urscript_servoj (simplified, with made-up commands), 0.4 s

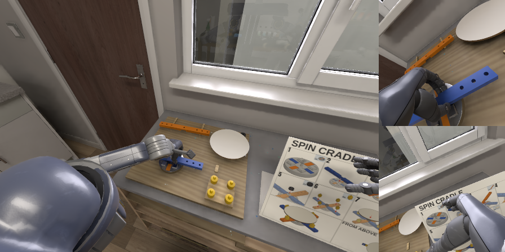R joints 82 70 -58 124 83 -72 79, 440 -204 338, 21 77 -60, 92 -36 -14, 96, tips 15 -12 123, 21 106 124, 4 106 125, -13 107 122, -28 104 102. L joints 83 61 -105 118 26 -70 59, 431 289 68, 0 0 -100, -97 -26 0, 24, tips 15 -27 124, 24 -66 125, 6 -66 125, -10 -43 56, -22 -41 51. Torso joints 638. Base. Head 29 43. Camera 105 40 645, 64 36 -68, 49 -87 0
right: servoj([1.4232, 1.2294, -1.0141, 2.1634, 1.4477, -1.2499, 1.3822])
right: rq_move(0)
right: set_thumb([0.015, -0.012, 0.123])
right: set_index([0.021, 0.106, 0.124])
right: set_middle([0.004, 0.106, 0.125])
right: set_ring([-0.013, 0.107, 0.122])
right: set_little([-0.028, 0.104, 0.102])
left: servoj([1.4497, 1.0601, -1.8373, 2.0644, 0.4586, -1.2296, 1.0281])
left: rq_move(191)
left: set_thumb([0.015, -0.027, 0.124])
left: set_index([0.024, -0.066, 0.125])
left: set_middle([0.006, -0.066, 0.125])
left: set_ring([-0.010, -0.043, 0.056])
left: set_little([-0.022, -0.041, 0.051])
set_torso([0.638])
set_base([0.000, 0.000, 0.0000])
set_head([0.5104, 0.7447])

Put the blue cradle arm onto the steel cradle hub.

left: servoj([1.4568, 1.0484, -1.8552, 2.0523, 0.4413, -1.2145, 1.0283])
left: rq_move(230)
left: set_thumb([0.016, -0.057, 0.113])
left: set_index([0.021, -0.050, 0.120])
left: set_middle([0.005, -0.050, 0.119])
left: set_ring([-0.010, -0.044, 0.055])
left: set_little([-0.021, -0.041, 0.051])
set_base([0.000, 0.000, 0.0001])
